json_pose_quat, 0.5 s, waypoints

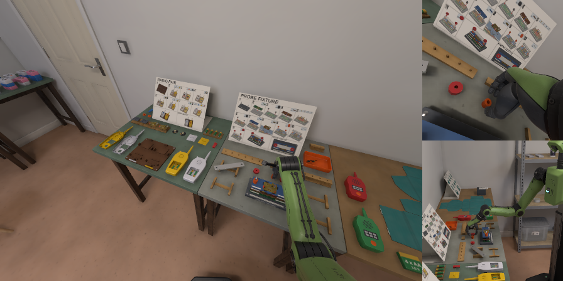R 598 -308 41, 0 0 -100, 90 -44 0, 32, tips 14 23 124, 24 71 126, 6 71 125, -10 40 66. Base. Camera 133 2 699, 73 2 -69, 2 -100 0
{"arm": {"position": [0.598, -0.308, 0.041], "rotation": [0.000, -0.847, -0.531, -0.002], "gripper": 0.032, "thumb": [0.014, 0.023, 0.124], "index": [0.024, 0.071, 0.126], "middle": [0.006, 0.071, 0.125], "ring": [-0.010, 0.040, 0.066]}, "base": [0.000, 0.000, 0.000]}

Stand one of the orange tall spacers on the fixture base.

{"arm": {"position": [0.598, -0.308, 0.020], "rotation": [-0.002, -0.848, -0.531, -0.002], "gripper": 0.017, "thumb": [0.015, 0.034, 0.124], "index": [0.024, 0.064, 0.126], "middle": [0.006, 0.060, 0.125], "ring": [-0.010, 0.040, 0.065]}}
